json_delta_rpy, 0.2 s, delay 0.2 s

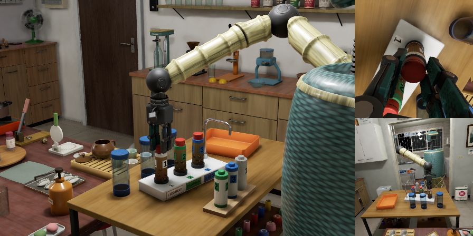R 715 73 1070, 0 0 -100, 95 30 -1, 34. Base. Camera -454 936 1616, 74 -60 -29, -63 -78 -1

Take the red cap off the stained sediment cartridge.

{"arm": {"position": {"x": 0.1, "y": 0.1, "z": 6.7}, "grip": 0.22}}
